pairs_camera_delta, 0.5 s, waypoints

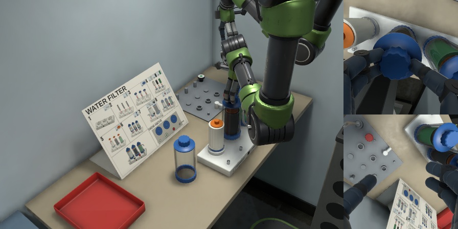R 229 -297 1424, 11 89 43, 25 40 -88, 66, tips 0 -42 145, 12 41 147, -12 41 147. L 234 -69 1314, -3 82 57, 49 -49 72, 30, tips 0 18 145, 12 -29 146, -12 -29 146. Base. Camera 1774, -6 -80 -60

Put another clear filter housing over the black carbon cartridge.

R: position x=+0 y=+0 z=+0 thumb thumb_x=+0 thumb_y=+0 thumb_z=+0 index index_x=+0 index_y=+0 index_z=+0 middle middle_x=+0 middle_y=+0 middle_z=+0 | L: position x=+4 y=+6 z=-4 rotation rx=+3.5 ry=+45.1 rz=+33.6 grip=-15 thumb thumb_x=+0 thumb_y=-28 thumb_z=-14 index index_x=+0 index_y=+25 index_z=-8 middle middle_x=+0 middle_y=+27 middle_z=-9 | base forward=+0 left=+0 turn_left=+0.0
